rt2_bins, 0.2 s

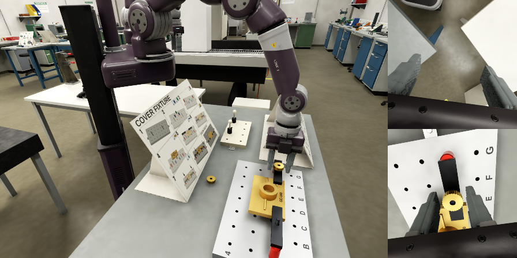R 349 -506 90, -1 0 -100, 78 -62 -1, 42. L 277 331 334, -1 0 -100, -1 100 0, 94. Base. Camera -58 -899 521, 28 82 -49, 94 -34 -4

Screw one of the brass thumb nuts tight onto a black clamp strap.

0 128 128 129 130 128 213 141 128 128 128 128 128 128 0 128 128 128
